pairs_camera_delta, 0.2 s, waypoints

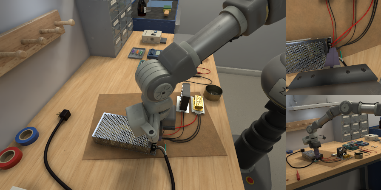R 47 125 480, 10 69 71, 99 3 -17, 0. Camera 1360, -1 -73 -69

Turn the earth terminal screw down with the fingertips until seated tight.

position x=+2 y=+6 z=+1 rotation rx=+0.0 ry=+11.7 rz=+10.8
